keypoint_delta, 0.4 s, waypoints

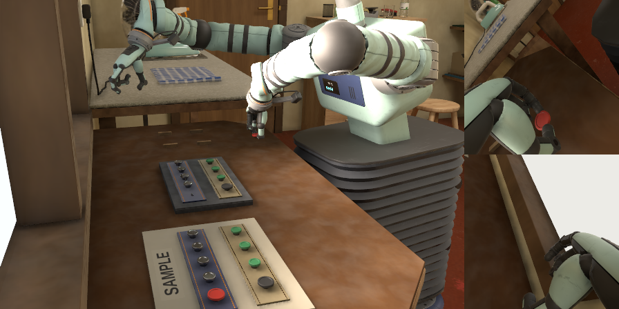R -252 241 1125, 0 100 0, -65 0 -76, 34, tips 12 8 93, 13 71 94, 6 36 62. L 64 370 1159, 0 100 0, 31 0 -95, 10, tips 15 -23 91, 15 -54 92, 6 -37 56. Base. Camera 406, 0 34 94, 100 0 0

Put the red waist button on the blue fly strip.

R501500500495500496501500503t500500500i500501500m500500500 L471481432500499510501499490t500497499i500503499m500500500 B500500500
